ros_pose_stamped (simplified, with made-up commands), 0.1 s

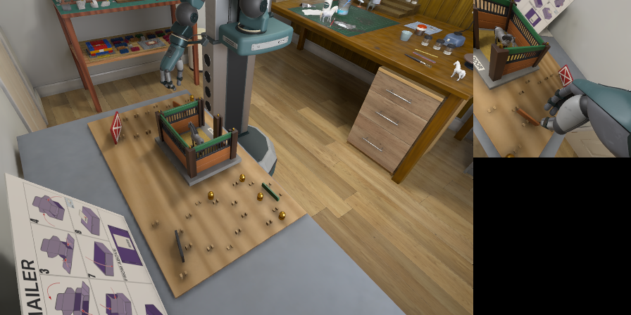R 191 -434 115, -3 11 -99, 26 -96 -12, 14, tips 15 32 125, 24 61 126, 7 61 125. Base. Camera 1055 -785 653, -56 43 -70, 56 83 6
pose: {position: {x: 0.1910, y: -0.4338, z: 0.1152}, orientation: {x: -0.990, y: -0.131, z: 0.008, w: 0.057}}
gripper: {position: 0.0140}
thumb: {thumb_x: 0.0148, thumb_y: 0.0322, thumb_z: 0.1246}
index: {index_x: 0.0239, index_y: 0.0615, index_z: 0.1257}
middle: {middle_x: 0.0065, middle_y: 0.0609, middle_z: 0.1252}
base: {forward: 0.0000, left: 0.0000, turn_left: 0.000}

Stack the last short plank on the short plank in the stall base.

pose: {position: {x: 0.2018, y: -0.4346, z: 0.0808}, orientation: {x: -0.988, y: -0.142, z: 0.008, w: 0.063}}
gripper: {position: 0.0147}
thumb: {thumb_x: 0.0148, thumb_y: 0.0316, thumb_z: 0.1247}
index: {index_x: 0.0236, index_y: 0.0620, index_z: 0.1258}
base: {forward: -0.0001, left: 0.0000, turn_left: 0.000}
